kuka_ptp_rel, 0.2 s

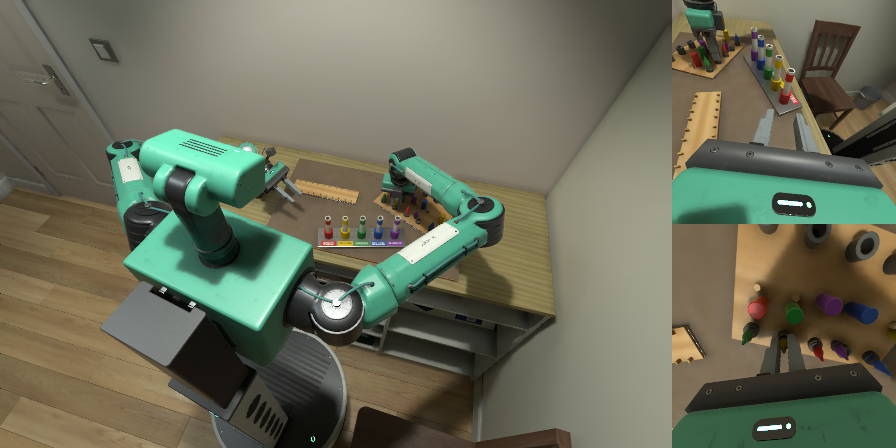R joints 95 34 -111 86 -85 72 -140, 657 -199 47, 0 -1 -100, 18 -98 1, 11. L joints 69 60 -84 117 -47 44 -70, 466 103 135, -13 -89 -44, -99 15 0, 30. Torso joints 649. Base. Camera -183 -379 1044, 53 27 -80, 44 -90 -1

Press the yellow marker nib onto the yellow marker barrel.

R: GRIP(0.0)
